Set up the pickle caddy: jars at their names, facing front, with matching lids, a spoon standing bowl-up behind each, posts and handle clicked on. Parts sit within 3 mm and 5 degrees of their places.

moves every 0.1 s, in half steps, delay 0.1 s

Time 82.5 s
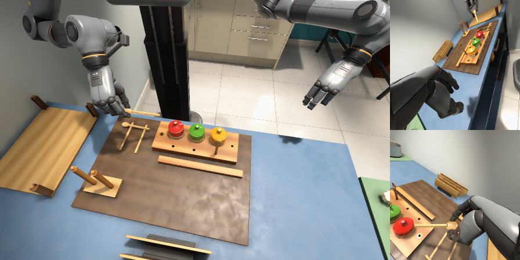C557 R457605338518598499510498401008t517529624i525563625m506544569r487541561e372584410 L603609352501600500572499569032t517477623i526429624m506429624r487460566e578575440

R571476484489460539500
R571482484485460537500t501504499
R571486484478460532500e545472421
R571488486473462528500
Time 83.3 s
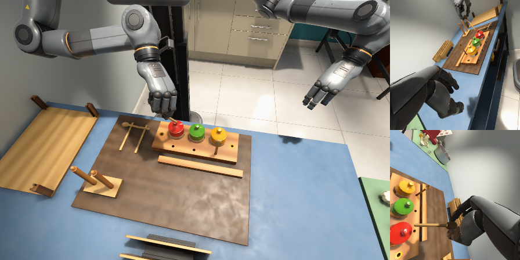C557 R487599331480590462567484427008t517529623i525563625m506544568r487541561e391575379 L603609352501600500572499569032t517477623i526429624m506429624r487460566e578574440

R563510489466460519500e526476467
R563518489466460519500e525478471
R561530488465460516500e523484481
R551544491469464511500e518494492
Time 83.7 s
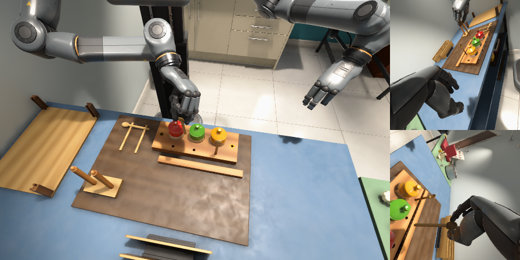C557 R501603327483574435587481455008t517529623i525563625m506544568r487541561e397570373 L603609352501600500572499569032t517477623i526429624m506429624r487460566e578574440

R537556494476474505500e515504500
R523554496486484503500
R509542499494492500500
R500526500
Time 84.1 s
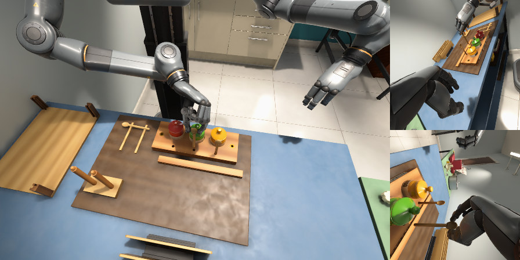C557 R507613325490564424593480470008t517529623i525563625m506544568r487541561e400572373 L603609352501600500572499569032t517477623i526429624m506429624r487460566e578574440

hold
R500502500
hold
hold
hold
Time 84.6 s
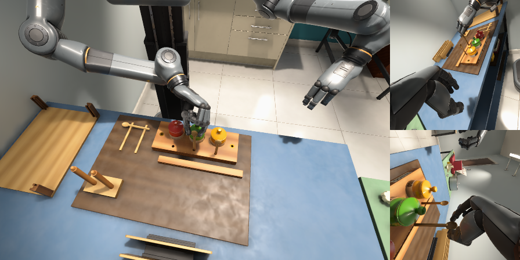C557 R507614325490565424593479470008t517529623i525563625m506544568r487541561e400572374 L603609352501600500572499569032t517477623i526429624m506429624r487460566e578574440

R497504503500498500500
R496508505500496500500
R496510505501496498500
R496508505
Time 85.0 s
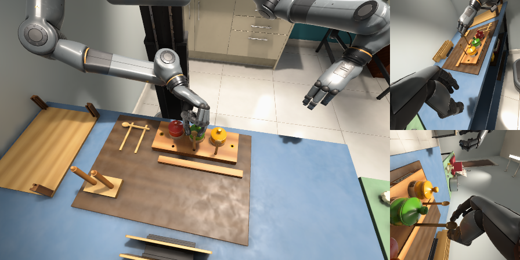C557 R506616326492565424594478472008t517529623i525563625m506544568r487541561e399573374 L603609352501600500572499569032t517477623i526429624m506429624r487460566e578574440

hold
R500502500
hold
R500500500
